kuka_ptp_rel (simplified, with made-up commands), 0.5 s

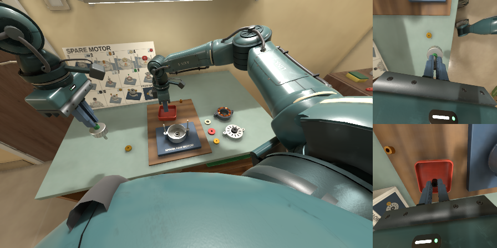R joints 97 29 -113 77 -80 72 -28, 547 -175 60, 1 -1 -100, -96 29 -1, 15. L joints 121 26 -110 102 -64 80 129, 425 79 223, 0 0 -100, -87 49 0, 7. Torso joints 378. Base. Head -29 50. Camera 97 -38 482, 56 -32 -76, -49 -87 0

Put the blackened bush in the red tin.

R: PTP_REL {A1 -2.66, A2 -0.34, A3 -0.73, A4 -0.77, A5 -1.52, A6 -2.46, A7 0.11}
R: GRIP(0.0)
L: GRIP(0.4)
